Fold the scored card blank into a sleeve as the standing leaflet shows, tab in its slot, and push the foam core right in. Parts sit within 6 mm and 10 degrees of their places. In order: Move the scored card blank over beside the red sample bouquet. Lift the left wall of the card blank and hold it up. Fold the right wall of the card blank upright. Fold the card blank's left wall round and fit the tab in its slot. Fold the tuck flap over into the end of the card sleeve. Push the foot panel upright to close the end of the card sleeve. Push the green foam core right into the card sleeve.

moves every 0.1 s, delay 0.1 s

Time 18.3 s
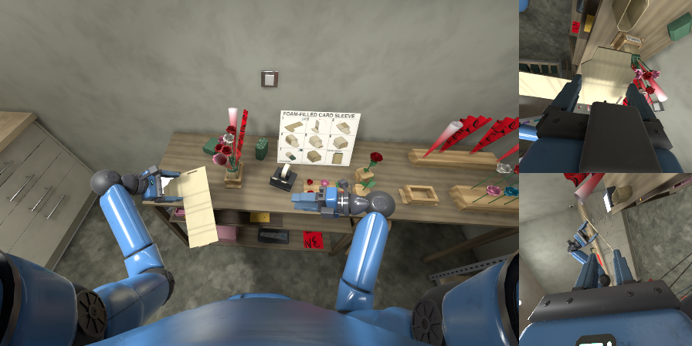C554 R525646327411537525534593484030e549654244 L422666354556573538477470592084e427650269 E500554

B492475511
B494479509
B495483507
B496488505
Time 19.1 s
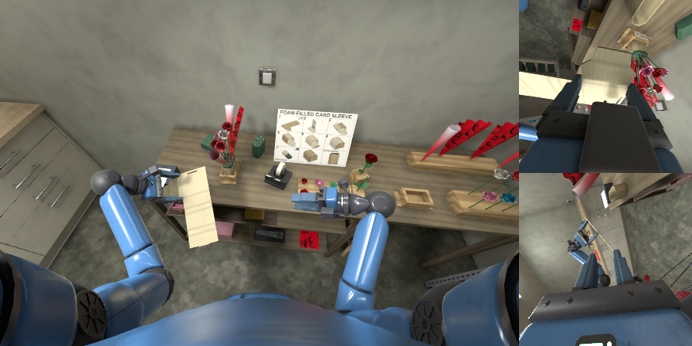C554 R525646327411537525534593484030e551654243 L422666353556573538477470592084e429650267 E500554

R499501500 L499502500
R501506499e500506500 L501505499e500506500
R502511499e500512500 L501510499e500512500
R501516500e500517501 L501515500e500517500
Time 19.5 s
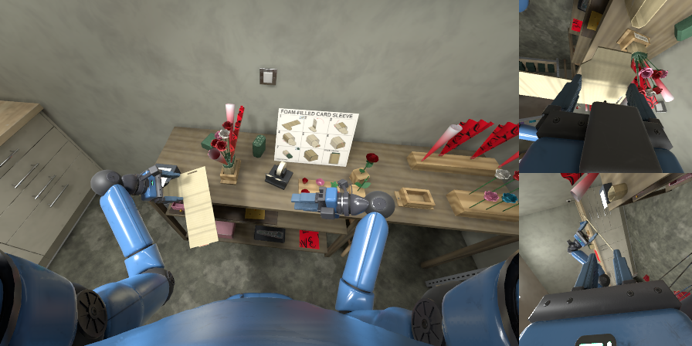C554 R525646327411538525535592484030e551653243 L423666353556573538477470592084e430649267 E500554

R500520500e500519500 L500520500e500519500
R499524500e499520498 L500525500e501521499
R499523500e500520499 L499524500e501521499
R500522500e500520500 L500522500e500520500
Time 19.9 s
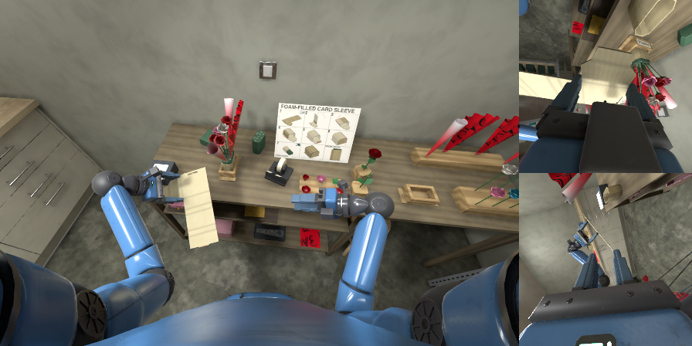C554 R525647327411538525534593484030e551653243 L423668353556573538477470592084e430649267 E500554

R500520500e500520500 L500520500e500520500
R500518500e500520500 L501518500e500520500
R500519500e500520500 L500518500e500520500
R500520500e500520500 L500520500e500520500
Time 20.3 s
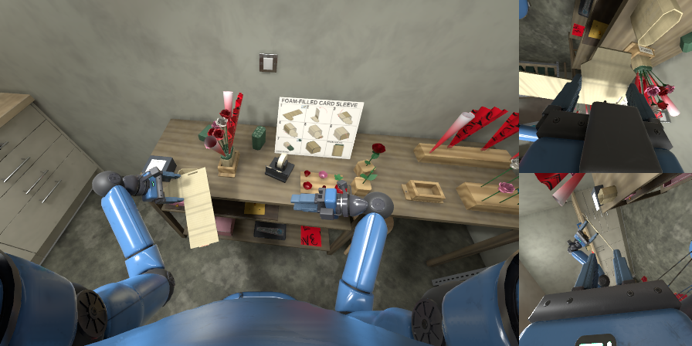C554 R525647327411537525534593484030e551653243 L423668354556573538477470592084e430649267 E500554

R500519500e500520500 L500519500e500520500
R500519499e500520500 L500519499e500520500
R500520499e500520500 L500520499e500520500
R500519500e500520500 L500519500e500520500
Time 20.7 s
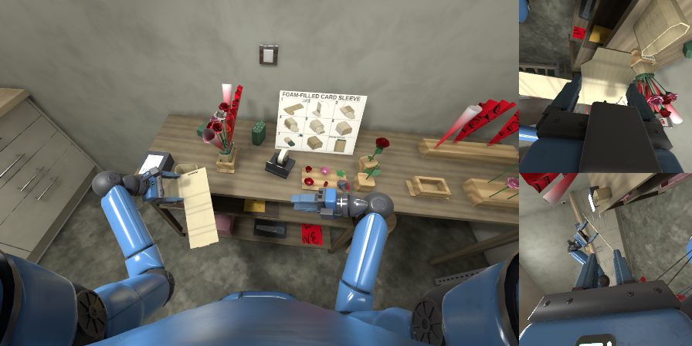C554 R525647327411538525534593484030e551653243 L423668353556573538477470592084e430649267 E500554

R500519500e500520501 L500518500e500520500
R500520500e500520500 L500520500e500520500
R500520500e500520500 L500520500e500520500
R500519500e500520500 L500519500e500520500
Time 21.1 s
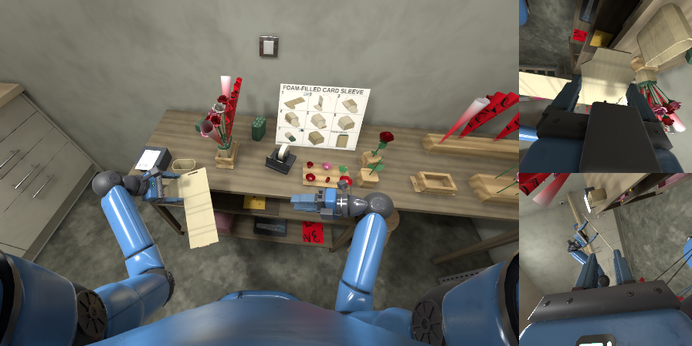C554 R525647327411538525534593484030e551653243 L423668353556573538477470592084e430649267 E500554

R500519500e500520500 L500519500e500520500
R500519500e500520500 L500519500e500520500
R500518500e500520501 L500518500e500520500
R500515500e501520502 L500515500e499520501
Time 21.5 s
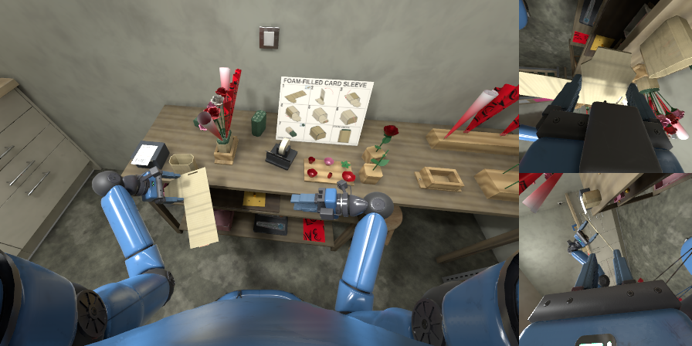C554 R525647327411537525534593484030e551654243 L423668354556573538477470592084e430650267 E500554

R500511500e501517502 L500511500e499517501
R501506500e500509501 L500506499e500509501
hold
R500501499
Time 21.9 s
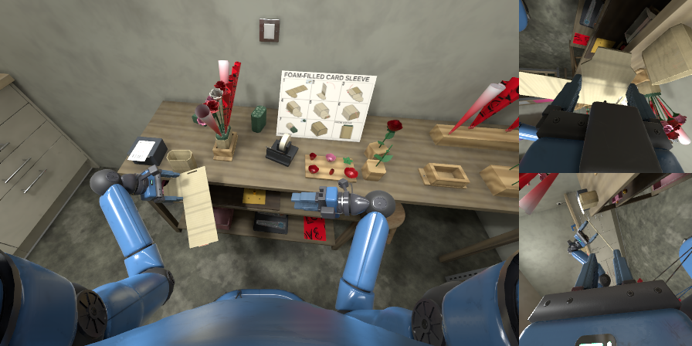C554 R525645327411537525534593484030e551654243 L423666353556573538477470592084e430650267 E500554

hold
hold
R500500500
L511502506500503499500
L530506514499508496500
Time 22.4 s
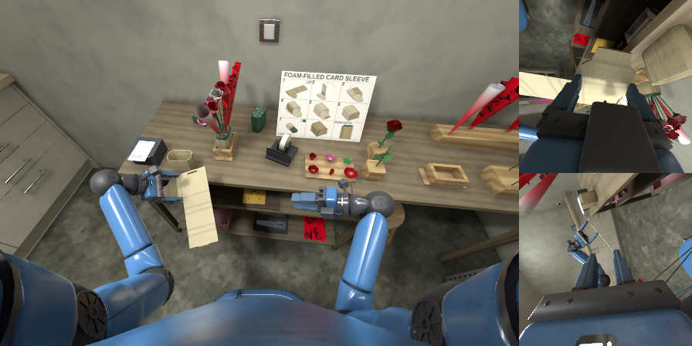C554 R525646327411538525534593484030e551654243 L423666353556573538477470592084e430650267 E500554

R500500500499500500500 L543508519498512495500
L548508519497513495500
R490506497500497500500 L549507517496513496500
R471517490500490501500 L548505515496513498500
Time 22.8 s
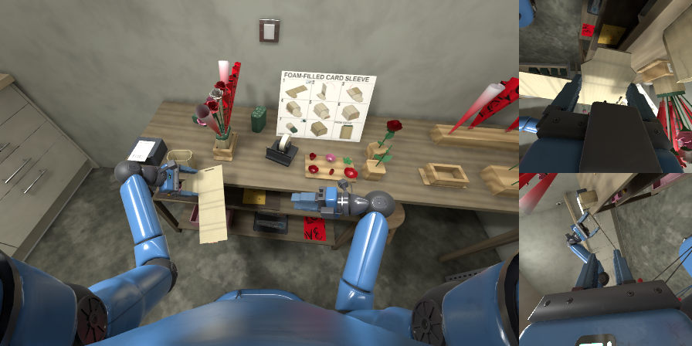C554 R525646327411538524534592483030e551654244 L439669360566570526490474596084e431648274 E500554

R459524484500485501500 L548504514495513500500
R457526480500484500500 L548505513493513500500
R458526476500484500500 L548505511492513501500
R461526474500484500500 L549503507491514502500
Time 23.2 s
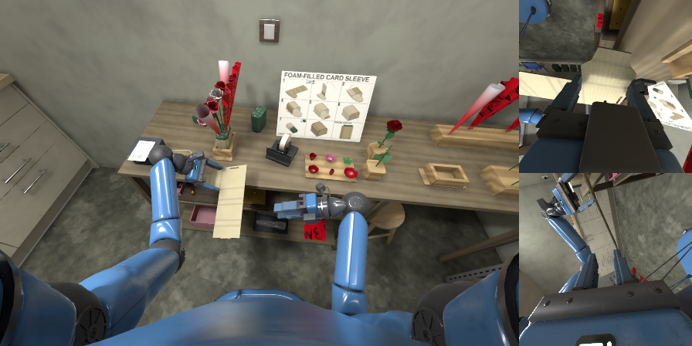C554 R510655321407537507537593490030e551654241 L461672367570571505510483598084e436644286 E500554

R471520478501488500500 L538501503492511501500
R487509489 L517500500
R497502496500499500500
hold
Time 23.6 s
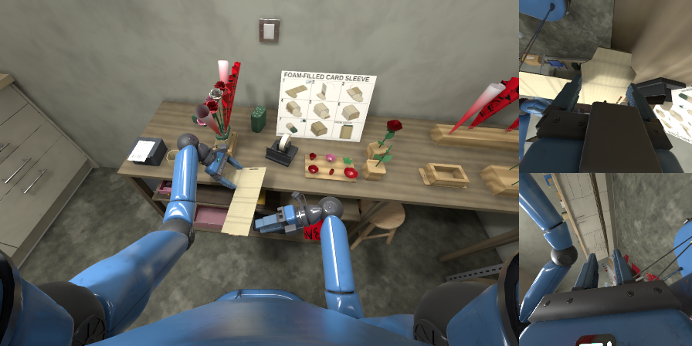C554 R497663312408537491537593497030e551654238 L477673368569572488525493597084e441638296 E500554

L499499500500500500500
hold
hold
hold
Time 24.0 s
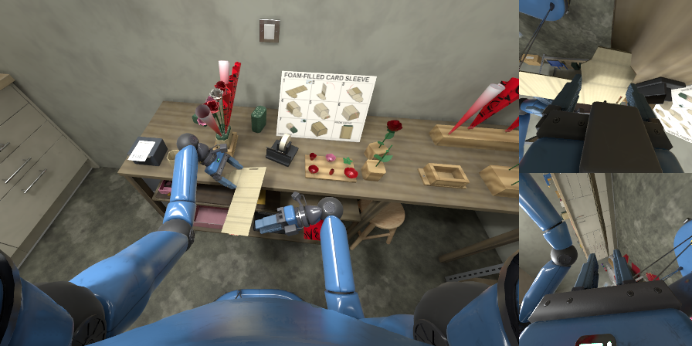C554 R497663312408537491538593497030e552654239 L477673369569572488525493597084e441638296 E500554

hold
R492504498
R484509498501499500500
R480511498501499501500
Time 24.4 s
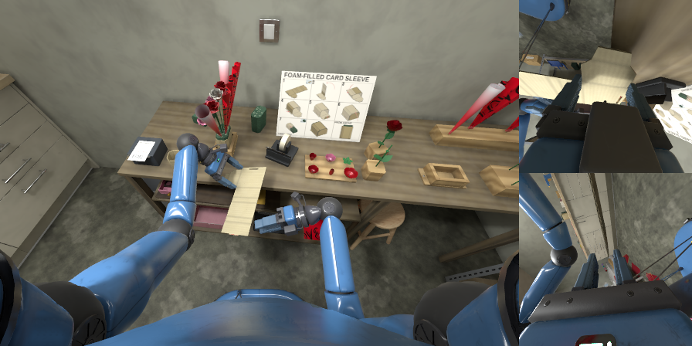C554 R496664312408537491538593497030e552654238 L477673369569572488525493597084e441638296 E500554

R481510499
R487507499
R493503499
hold
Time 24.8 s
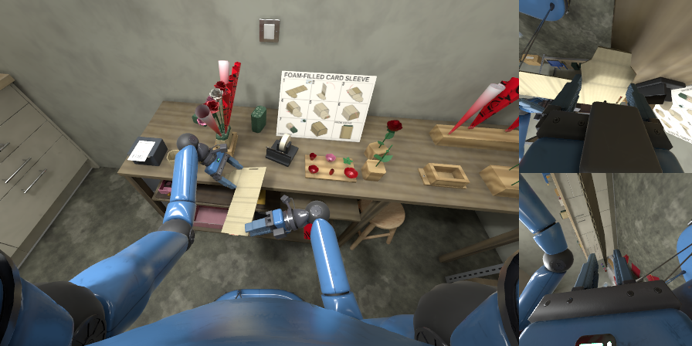C554 R488668312407537491537593498030e552654238 L477673368569572488525493597084e441638296 E500554

hold
R500500500500500500470
R500500500
hold
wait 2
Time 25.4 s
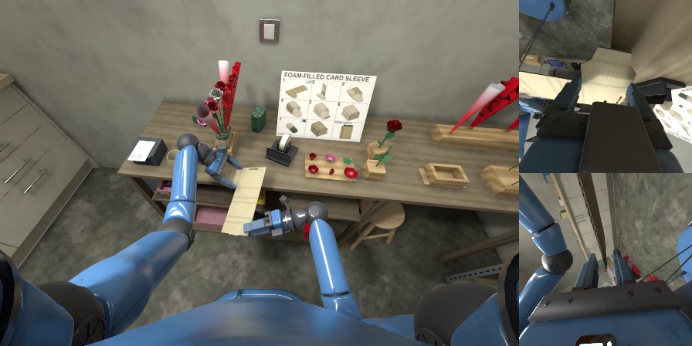C554 R487669311407537491537593498029e552654238 L477673368569572488525493597084e441638296 E500554

hold
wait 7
R500499499
hold
R500500499
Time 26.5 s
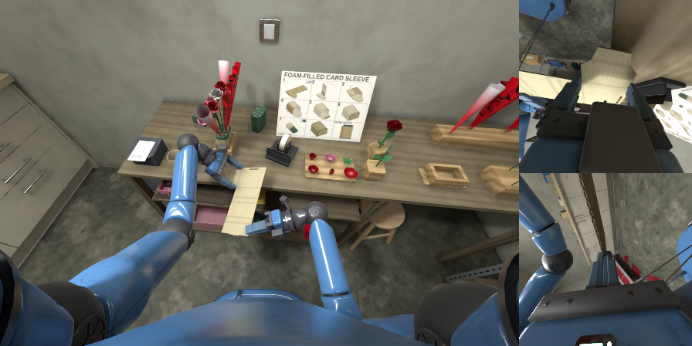C554 R487668311407537491537593498002e552654238 L477673368569572487525493597084e441638296 E500554

hold
L500500500500500500510
hold
hold
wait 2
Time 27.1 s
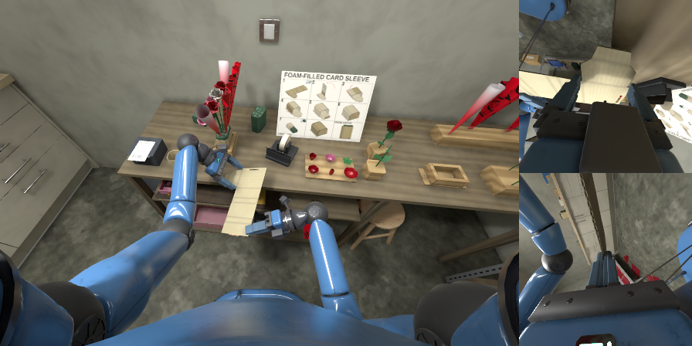C554 R487669311407537491537593498002e552654238 L477673368569572487525493597094e441638296 E500554

hold
L499500498501500500500
R500498501500500501500 L496502490507500496500
R501497502499500502500 L493504481513500492500
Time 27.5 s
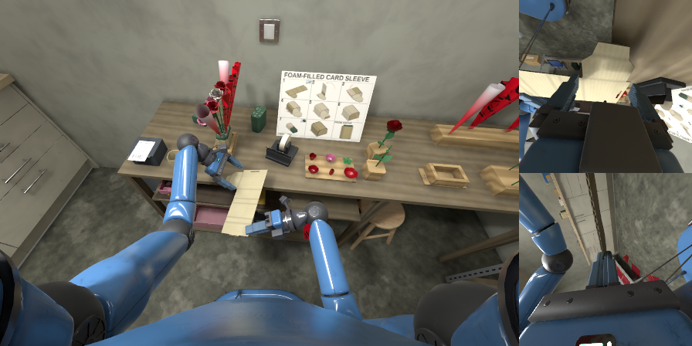C554 R487669311407537490537593498002e552654238 L476673368569572488525493597094e441638296 E500554

R502494503497500503500 L493504478515501491500
R502490505494501506500 L494502482516502492488
R504486509491502509500 L497499488515502493500
R507483513489502511500 L500497494513503494466
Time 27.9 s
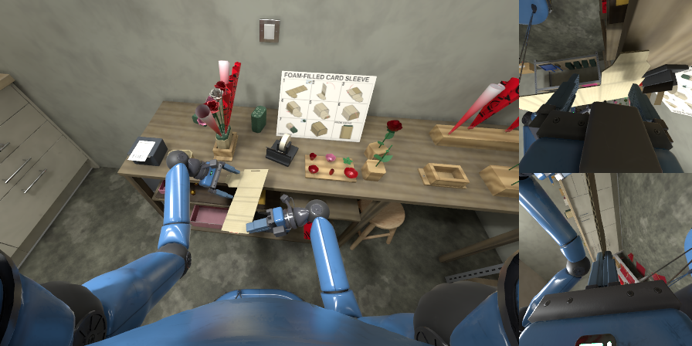C554 R488666313405531489531595493002e552654240 L474674360577564502524469592094e439647281 E500554

R509481516487502512500 L503495501511503495500
R510481517487502512500 L506493506510504495460
R511481518487502512500 L507492510509504496470
R512482519487502512500 L509492512508504496480
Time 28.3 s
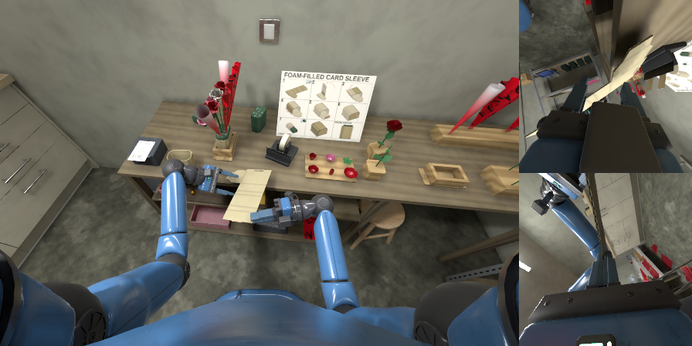C554 R492658319401511489514596474002e551654246 L475672360582556509524450583054e439648276 E500554

R513483520488503512500 L511492513510504494500
R514484521488503512500 L511492513512504493500
R512487518490502510500 L508493510513504491500
R509491513493501507500 L506494506513503489500
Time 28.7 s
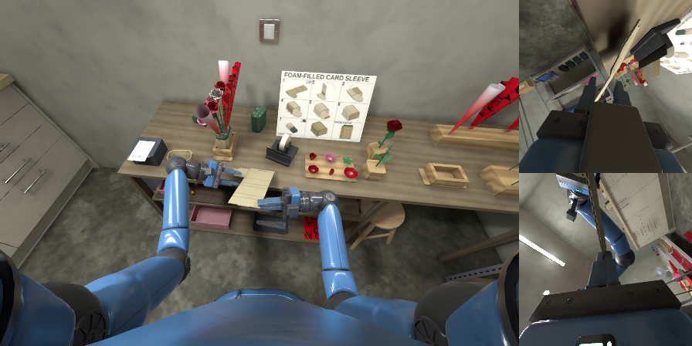C554 R498650329401489493493589454002e552653255 L480668366588545512524434571034e439647280 E500554

R506495508496501504500 L504495501513502489500
R503497504498501502500 L502495498513502490500
L500497497508501493500
hold
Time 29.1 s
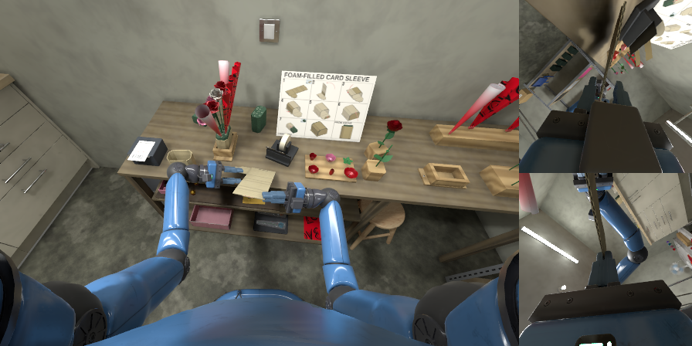C554 R501648333402483495488585449002e552653256 L481666367595528516515418556034e438647278 E500554

hold
hold
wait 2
L501499499
hold
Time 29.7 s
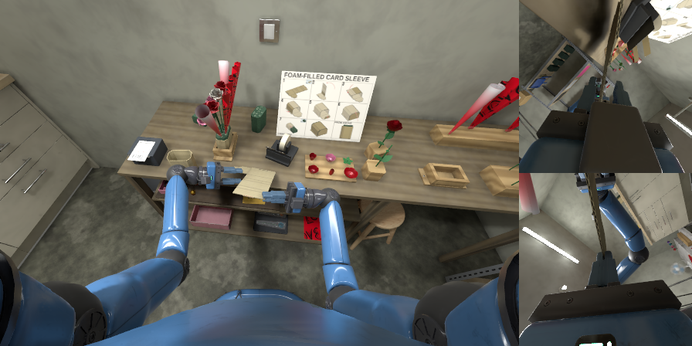C554 R501648333402483495488585449002e552653256 L481666366595527516514418556034e438647278 E500554

hold
hold
L506502501
L512504502
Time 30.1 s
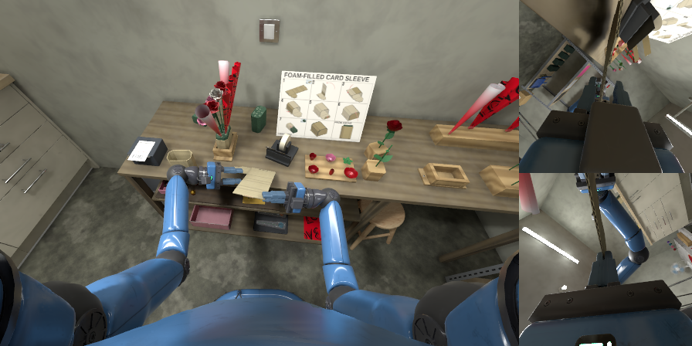C554 R501648333402483495488585449002e552653256 L482666366595527516514418556034e438648278 E500554

L514504502
R501499500500500501500 L513503501
L509502501
R500500500 L505502501
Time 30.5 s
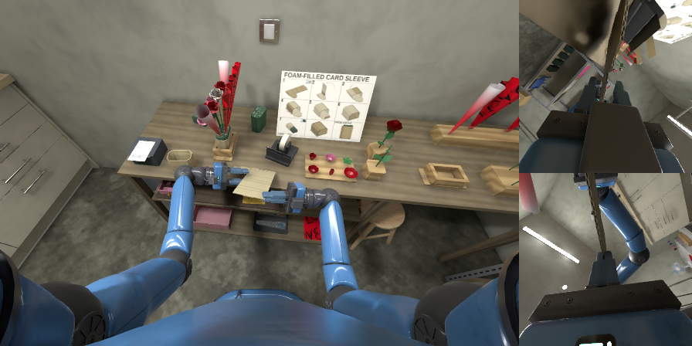C554 R501648333402482495487585449002e552653256 L487668367595527516514418556034e440647278 E500554

hold
hold
L500499499500501500466
hold
L500500500
